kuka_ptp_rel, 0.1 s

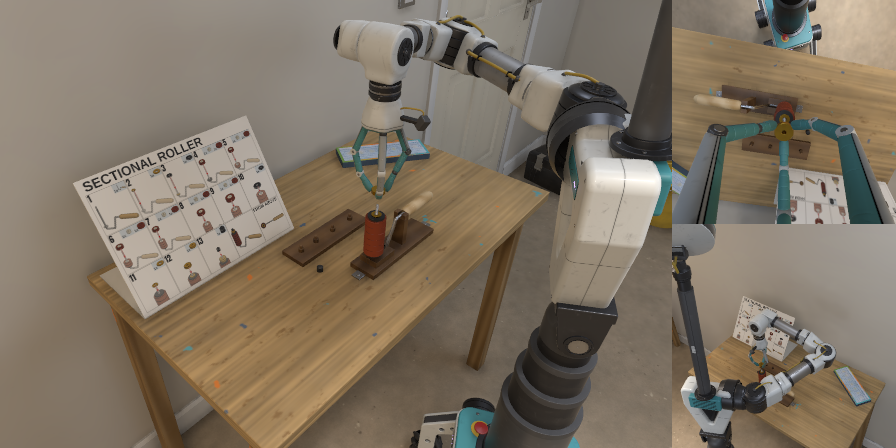R joints 100 50 -78 118 -80 102 -155, 407 -145 990, 0 0 -100, 72 70 0, 24, tips 0 -18 199, 16 9 199, -16 9 199. Torso joints 285. Base. Camera 240 731 1555, 23 -77 -59, -96 -29 1

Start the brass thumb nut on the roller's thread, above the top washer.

PTP_REL {A1 -0.51, A2 0.22, A3 -0.17, A4 0.19, A5 -0.55, A6 -0.34, A7 -0.14}
GRIP(9.3)
